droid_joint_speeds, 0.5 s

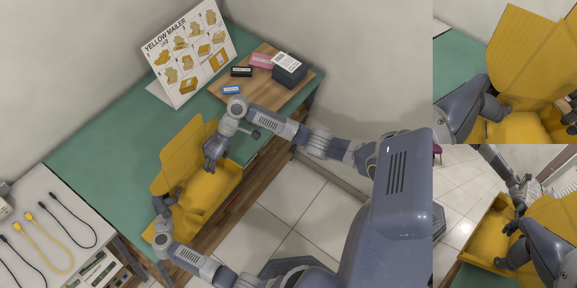R joints 19 50 -41 64 65 -89 -65, 546 -78 887, 0 0 -100, 4 100 0, 60, tips 15 10 124, 24 84 125, 7 84 125, -10 40 66, -21 39 60. L joints 4 27 6 50 78 -53 -17, 625 71 832, 8 -94 -33, -100 -9 0, 4, tips 15 -29 123, 21 -47 125, 3 -48 124, -12 -51 120, -27 -53 109. Torso joints 590. Base. Camera 148 424 2039, 33 -41 -85, -78 -63 0

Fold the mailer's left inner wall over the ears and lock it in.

[-0.11, -0.12, -0.10, -0.18, -0.05, 0.32, -0.05, 0.38, 0.000, 0.000, 0.000, 0.000, 0.000, 0.000, 0.000, 0.000, 0.000, 0.000, 0.000, 0.000, 0.000, 0.000, 0.000, 0.00, 0.00, 0.00, -0.01, 0.00, 0.00, -0.01, 1.00, 0.000, 0.000, 0.000, 0.000, 0.000, 0.000, 0.000, 0.000, 0.000, 0.000, 0.000, 0.000, 0.000, 0.000, 0.000, 0.002, 0.000, 0.000, 0.000]
